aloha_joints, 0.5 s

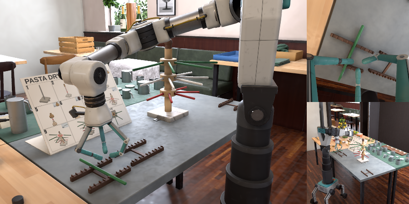R joints 76 3 -99 77 -102 85 16, 437 113 35, -6 -13 -99, -50 -86 14, 25, tips 0 -19 168, 17 10 167, -16 10 167. Torso joints 368. Base. Camera 81 817 470, 26 -92 -29, -96 -27 -1
[1.335, 0.058, -1.731, 1.336, -1.773, 1.482, 0.278, 0.14, 0.000, -0.019, 0.168, 0.017, 0.010, 0.167, -0.016, 0.010, 0.167, 0.368, 0.000, 0.000, 0.000]

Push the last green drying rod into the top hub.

[1.311, 0.008, -1.739, 1.250, -1.786, 1.445, 0.161, 0.15, 0.000, -0.019, 0.167, 0.017, 0.010, 0.167, -0.016, 0.010, 0.167, 0.368, 0.000, 0.000, 0.000]
